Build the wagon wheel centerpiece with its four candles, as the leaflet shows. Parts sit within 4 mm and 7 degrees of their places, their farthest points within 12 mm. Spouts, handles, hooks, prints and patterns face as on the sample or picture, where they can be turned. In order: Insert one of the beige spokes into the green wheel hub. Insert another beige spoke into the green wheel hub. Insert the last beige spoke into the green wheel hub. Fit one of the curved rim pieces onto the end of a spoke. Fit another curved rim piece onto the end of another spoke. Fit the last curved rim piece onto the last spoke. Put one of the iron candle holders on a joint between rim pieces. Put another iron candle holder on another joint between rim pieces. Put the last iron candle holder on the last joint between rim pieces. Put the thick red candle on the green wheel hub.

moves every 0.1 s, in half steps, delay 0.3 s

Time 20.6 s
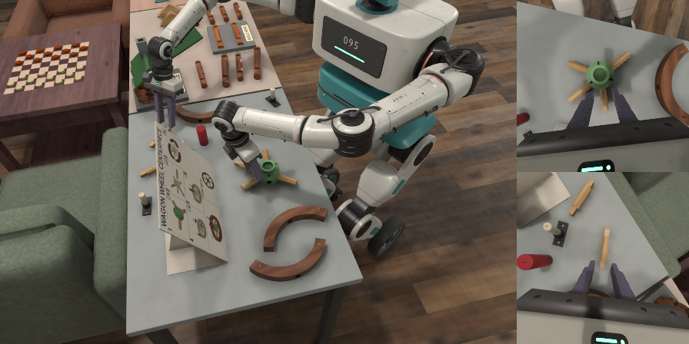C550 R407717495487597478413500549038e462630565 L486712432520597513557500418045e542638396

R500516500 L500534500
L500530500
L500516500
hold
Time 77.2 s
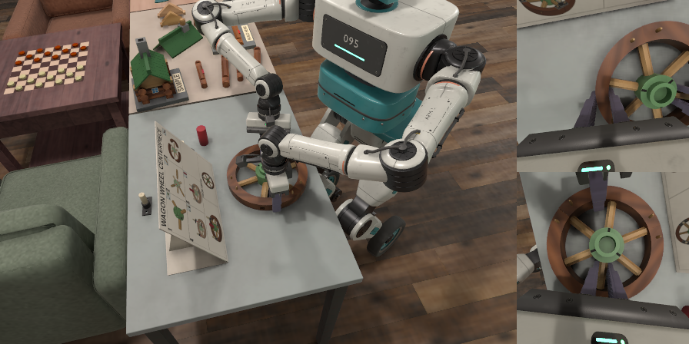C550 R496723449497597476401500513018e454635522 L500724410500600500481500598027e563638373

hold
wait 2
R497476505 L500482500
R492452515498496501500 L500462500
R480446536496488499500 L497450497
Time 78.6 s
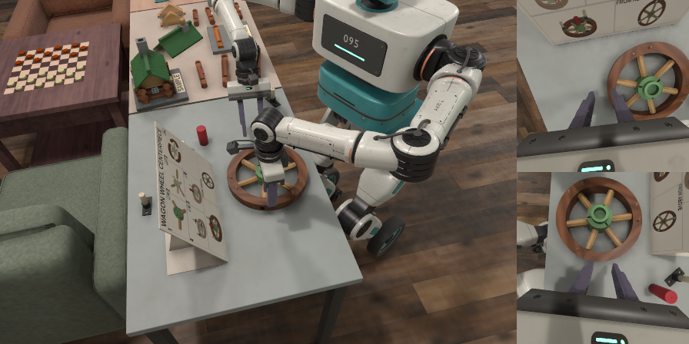C550 R483709473505594467401500486043e461629563 L496703402499600500480500598039e565629372

R511492597491468497500e614524586 L480470454
R528492596491468497500 L482474462
R540492590492470496500 L484480469
R550494587494472495500 L490490482
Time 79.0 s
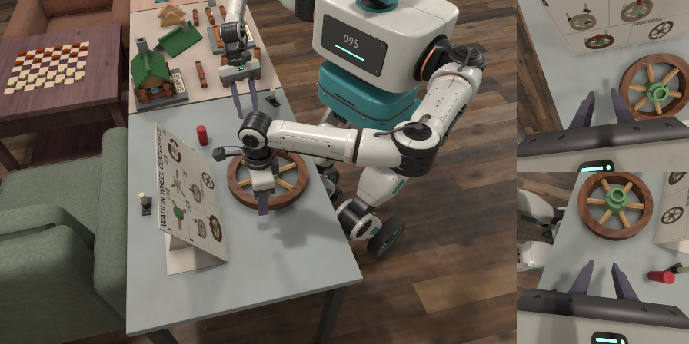C550 R481707494515591461407500464043e484632590 L490695390500600500480500598039e564626372

R555496584494472494500e599508528
R554496580494472494500e592508520
R550498575494474495500
R544504560496480495500
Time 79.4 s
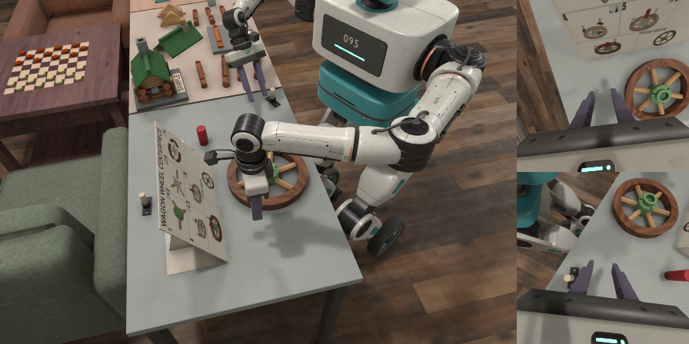C550 R490705513527587459417500445043e510636603 L487692385500600500481500598039e562624374

R534508542499484496500
R518506524
hold
hold
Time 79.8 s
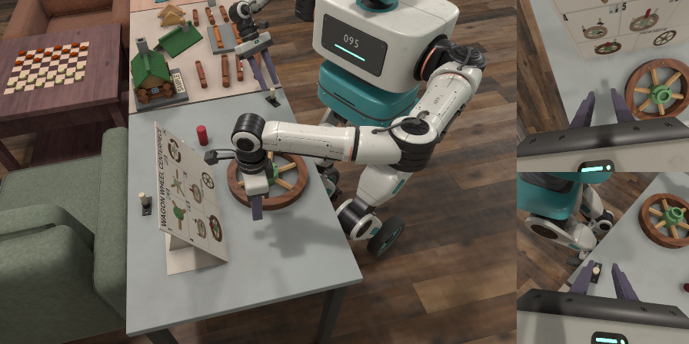C550 R501705527537584460427499432043e529636606 L488692385499600500480500598039e562624374

hold
hold
R500516500
R500530500e491506499
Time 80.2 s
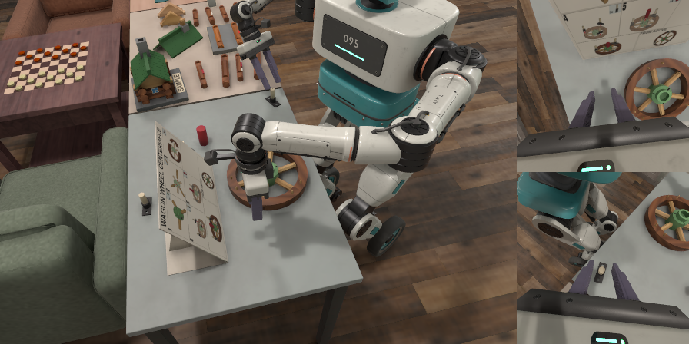C550 R502706529538584461428500430043e531635606 L487692385499600499480500598039e562624374

R500536500e489508497
R500538500e491508499
R500534500
R500528500
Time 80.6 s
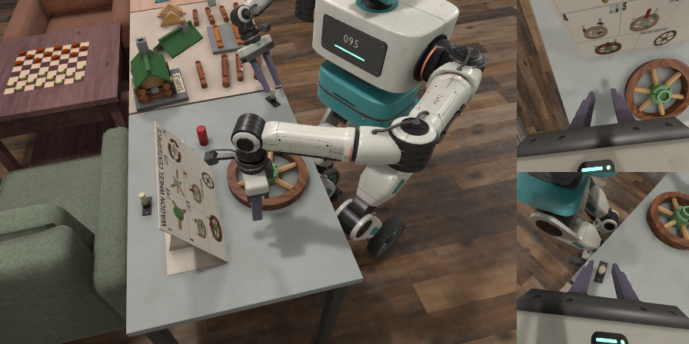C550 R502709529538584461429500430043e530636606 L488692385499600499480500598039e562624374

R500516500
R500506500
hold
R501500502500500500460
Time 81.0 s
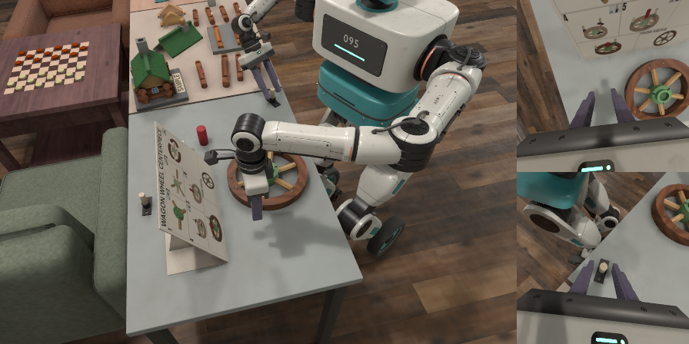C550 R502717529538584461429500430043e527637606 L487692385499600499480500598039e562624374

R500500500500500500460
R500500500500500500460
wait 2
R500500500500500500473
hold
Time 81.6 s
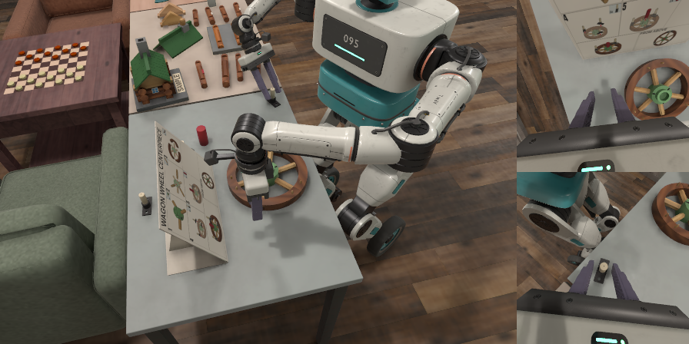C550 R502717529538584461429500430043e527637606 L488692385499600499480500598039e562624374

hold
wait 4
R498476492
R494452479
R487446450500502500500e461506495
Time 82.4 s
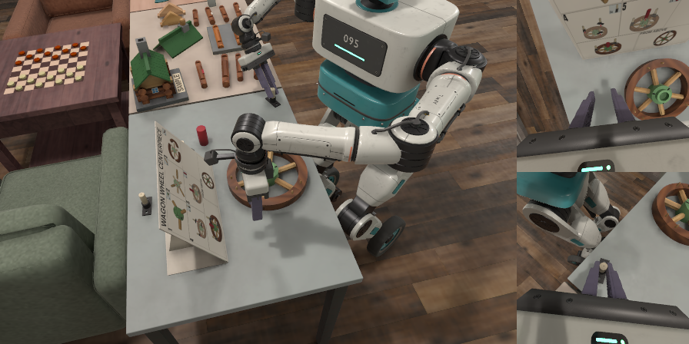C550 R502717529538584461429500430016e527637606 L488692385499600499480500598039e562624374

R478454421499504498500e421512489
R471466406499506498500e393502479
R472478402500506500500e383494467
R471488400498506501500e383492454
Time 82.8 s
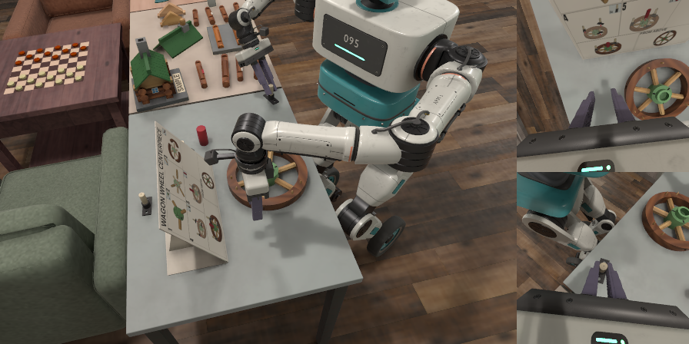C550 R500708521538584461428500431016e523637606 L488692385499600499480500598039e562624374

R469494399498506501500
R466496397498508501500
R469498399498508501500
R469500399498506501500
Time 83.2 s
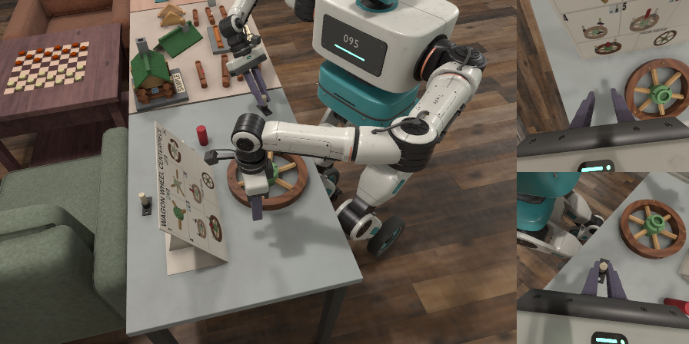C550 R493704500537584460425501434016e497636598 L488692385499600499480501598039e562624374

R469500399498506501500
R468500397498508501500
R466500397498508501500e442480401
R467500399498506501500e452480406
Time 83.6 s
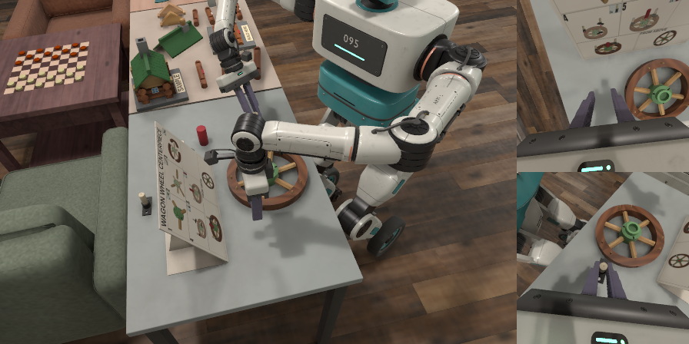C550 R486703477535584459423501437016e474630581 L487692385499600499480501598039e562624374

R467500401499506503500e462486405
R469500405499508503500e472488408
R467502408498508501500
R469502411498506501500
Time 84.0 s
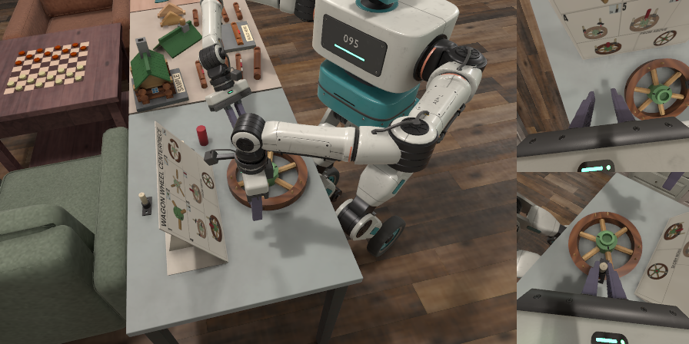C550 R480703455533584457420501440016e460625559 L487692385499600499480501598039e562624374

R473504418498504501500
R477506432498504501500
R482508449498504501500
R490506474
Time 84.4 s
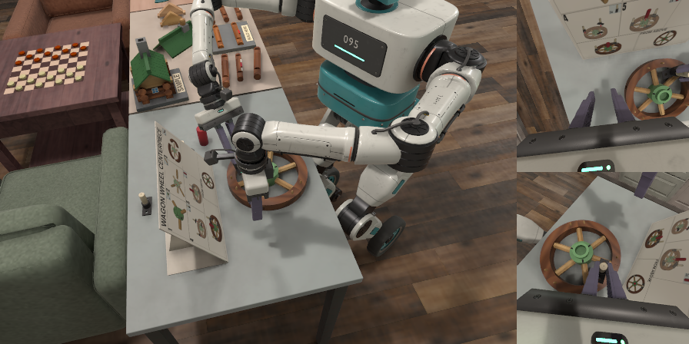C550 R473704435531584456417501444016e454624539 L487692385499600499480501598039e562624374

R496502493
hold
hold
hold
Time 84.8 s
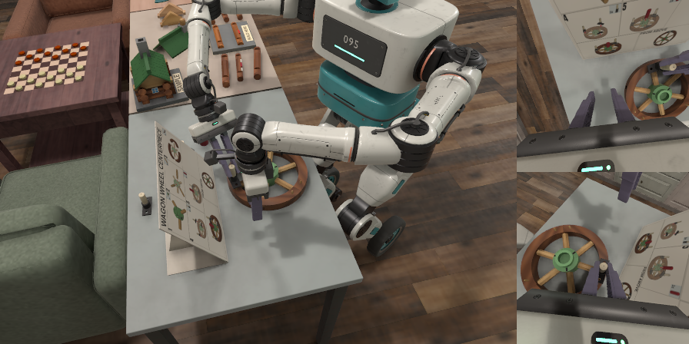C550 R470705426530584455416501446016e454626528 L487692385499600499480500598039e562624374

R500508500501500502500
R498518501
R500522500
R500520500
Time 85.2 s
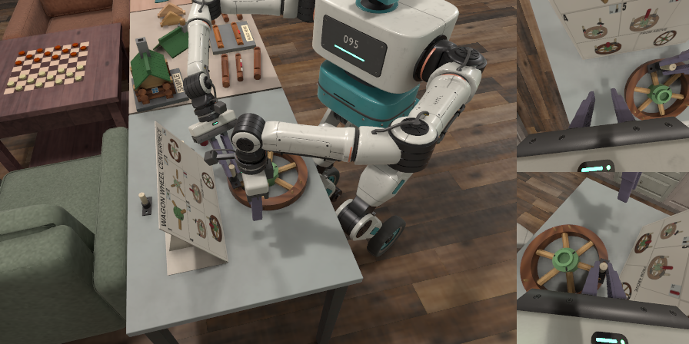C550 R470706426530584454416500446016e454626528 L487692385499600499480500598039e562624374

R500512500
hold
hold
R498502501500500500523
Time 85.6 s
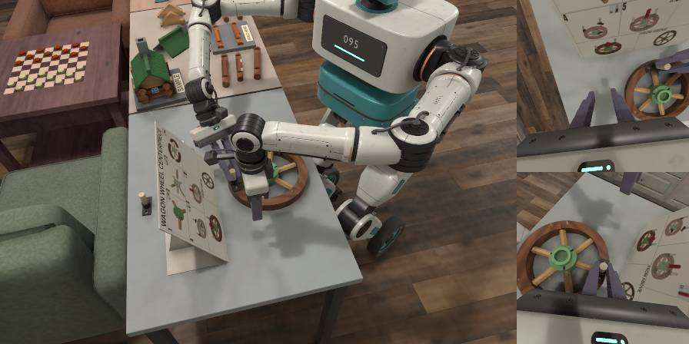C550 R470710426529584455416500446016e453628527 L487692385499600499480500598039e562624374

hold
hold
hold
hold
